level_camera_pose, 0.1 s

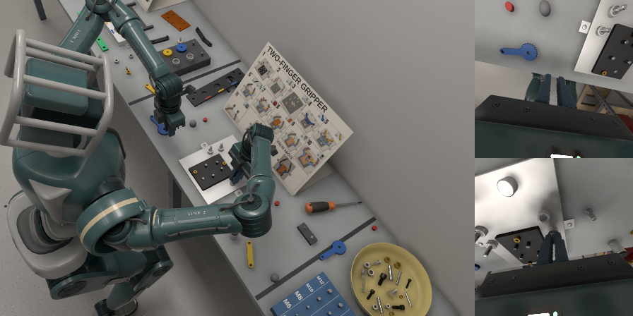R 140 1153 654, -25 95 -17, 56 0 -83, 6. L -76 1091 781, 0 100 0, 56 0 -83, 13. Base. Camera 1995, 11 84 53, 99 -13 0
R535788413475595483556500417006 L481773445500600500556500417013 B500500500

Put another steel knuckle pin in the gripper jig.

R535789413475595483556500417000
